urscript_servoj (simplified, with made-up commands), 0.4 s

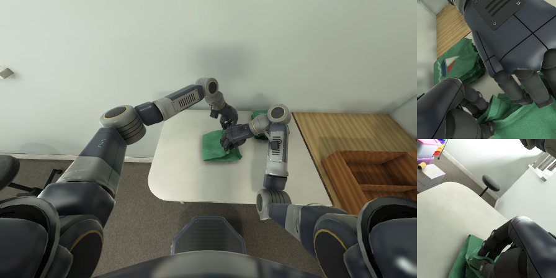R joints 3 28 3 92 54 -115 -72, 435 -91 898, -1 22 -98, -4 97 22, 2, tips 16 42 122, 21 58 125, 4 59 125, -13 54 122, -28 56 109. L joints 2 77 -81 51 96 -65 -45, 551 -87 899, 0 10 -100, -4 99 10, 0, tips 15 -41 123, 21 -57 125, 4 -56 125, -13 -52 122, -28 -54 109. Torso joints 568. Base. Head 0 54. Camera 108 -1 1419, 58 0 -81, 0 -100 0
right: servoj([0.0584, 0.4829, 0.0525, 1.5973, 0.9501, -1.9998, -1.2550])
right: rq_move(251)
right: set_thumb([0.016, 0.042, 0.122])
right: set_index([0.021, 0.058, 0.125])
right: set_middle([0.004, 0.059, 0.125])
right: set_ring([-0.013, 0.054, 0.122])
right: set_little([-0.028, 0.056, 0.109])
left: servoj([0.0405, 1.3479, -1.4137, 0.8872, 1.6771, -1.1397, -0.7910])
left: rq_move(254)
left: set_thumb([0.015, -0.041, 0.123])
left: set_index([0.021, -0.057, 0.125])
left: set_middle([0.004, -0.056, 0.125])
left: set_ring([-0.013, -0.052, 0.122])
left: set_little([-0.028, -0.054, 0.109])
set_torso([0.568])
set_base([0.000, 0.000, 0.0000])
set_head([-0.0001, 0.9430])

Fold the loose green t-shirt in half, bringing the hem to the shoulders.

right: servoj([0.1471, 0.4355, 0.0427, 1.5225, 0.9628, -1.9807, -1.3938])
right: rq_move(255)
right: set_thumb([0.017, 0.055, 0.117])
right: set_index([0.021, 0.049, 0.122])
right: set_middle([0.004, 0.054, 0.123])
right: set_ring([-0.013, 0.055, 0.121])
left: servoj([-0.0776, 1.3167, -1.4276, 0.7569, 1.6508, -1.0998, -0.8101])
left: rq_move(255)
left: set_thumb([0.018, -0.056, 0.117])
left: set_index([0.020, -0.047, 0.121])
left: set_middle([0.004, -0.052, 0.123])
left: set_ring([-0.013, -0.051, 0.122])
set_base([0.000, 0.000, -0.0001])
set_head([-0.0019, 0.9428])
